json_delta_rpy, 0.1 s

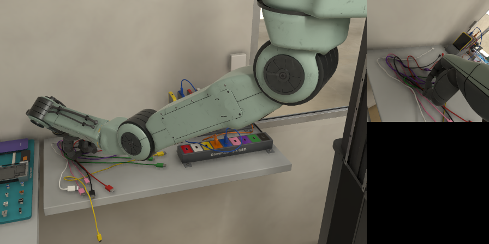R 593 -494 870, 9 -9 -99, -68 -73 1, 0, tips 23 49 128, 25 61 130, 8 54 75, -13 52 67. Camera 285 672 1612, -2 -88 -47, -100 2 -1

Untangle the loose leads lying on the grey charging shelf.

{"arm": {"position": {"x": -0.5, "y": 0.1, "z": -0.7}, "rotation": {"roll": 0.3, "pitch": -0.4, "yaw": 0.0}}}
